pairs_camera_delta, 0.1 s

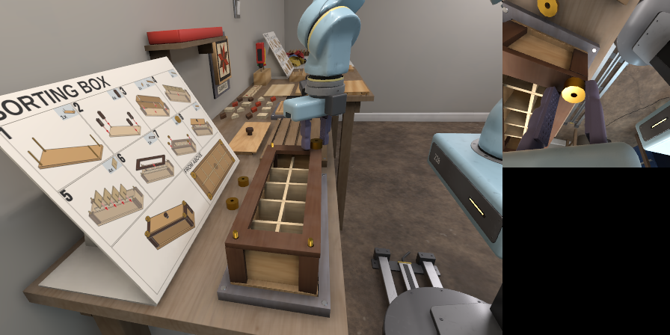R 141 -57 550, 6 89 46, 91 -24 34, 32. Base. Camera 297, -7 -89 -46

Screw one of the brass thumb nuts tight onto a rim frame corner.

position x=-2 y=-1 z=+1 rotation rx=-0.4 ry=-5.8 rz=-3.0
